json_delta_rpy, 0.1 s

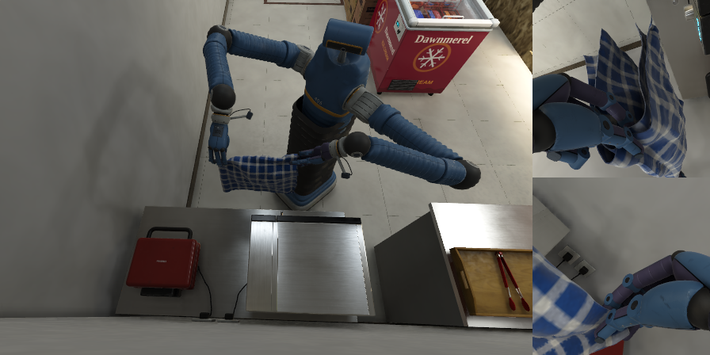R 809 138 1452, 21 10 -97, 71 67 22, 0, tips 15 28 144, 25 43 143, 9 44 144, -10 42 138. L 609 314 1457, 86 -50 -11, 32 37 87, 0, tips 15 -37 144, 23 -50 141, 2 -44 141, -10 -35 58. Camera 1007 640 2267, -30 -37 -88, -77 64 0

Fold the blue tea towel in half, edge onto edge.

{"right": {"position": {"x": -3.6, "y": 8.7, "z": -4.9}, "rotation": {"roll": 0.4, "pitch": -0.2, "yaw": 0.3}}, "left": {"position": {"x": -4.1, "y": 8.3, "z": -5.0}, "rotation": {"roll": -1.0, "pitch": 1.2, "yaw": 0.2}}}
